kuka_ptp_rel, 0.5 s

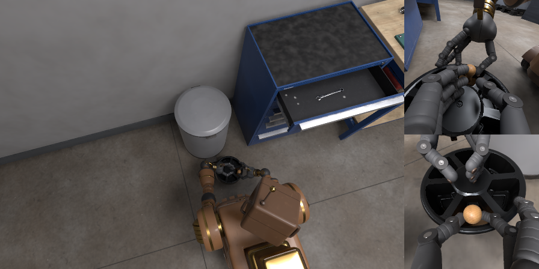R joints -17 7 90 56 -57 8, 396 -141 137, 36 63 -69, 87 -50 0, 21, tips 0 -18 143, 23 78 145, 0 21 147, -23 87 141. L joints 21 -10 38 -125 90 150, 423 -73 174, -34 -86 -37, -94 35 5, 12, tips 0 16 145, 23 -14 147, 0 -14 147, -23 -19 147. Torso joints 264. Camera 101 205 1975, 36 -7 -93, -27 -96 -3

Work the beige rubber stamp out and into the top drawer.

R: GRIP(6.2)
L: PTP_REL {A1 -0.66, A2 -0.22, A3 1.06, A4 0.65, A5 -1.37, A6 2.61}
L: GRIP(0.0)
L: SET_thumb({thumb_x 0.0, thumb_y -5.9, thumb_z 0.0})
L: SET_index({index_x 0.0, index_y 7.0, index_z 0.1})
L: SET_middle({middle_x 0.0, middle_y 7.0, middle_z 0.1})
L: SET_ring({ring_x 0.0, ring_y 7.0, ring_z 0.1})
